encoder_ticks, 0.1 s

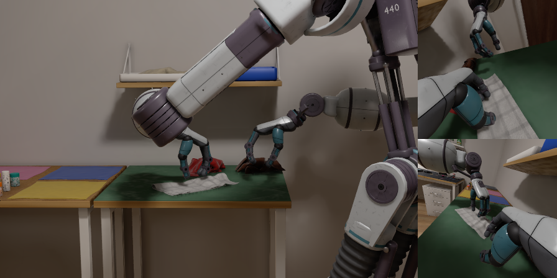R joints 7 46 -22 124 44 -45 19, 489 -149 843, 2 37 -93, 91 37 17, 37, tips 21 30 153, 30 86 154, 6 87 155. L joints 55 29 -57 86 82 -71 -61, 633 21 811, 0 -1 -100, 16 99 -1, 43, tips 21 -27 153, 30 -90 155, 6 -90 155. Torso joints 541. Base. Camera -784 1398 1202, 69 -71 -14, -72 -70 -1
2132,2572,1803,3461,2546,1530,2269,37,21,30,153,30,86,154,6,87,155,2679,2381,1403,3022,2977,1246,1354,43,21,-27,153,30,-90,155,6,-90,155,541,0,0,2048

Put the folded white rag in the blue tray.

2132,2572,1803,3461,2547,1531,2269,36,21,30,153,30,87,154,6,87,155,2680,2380,1403,3019,2979,1245,1349,43,22,-27,153,30,-90,155,6,-89,155,541,0,0,2048
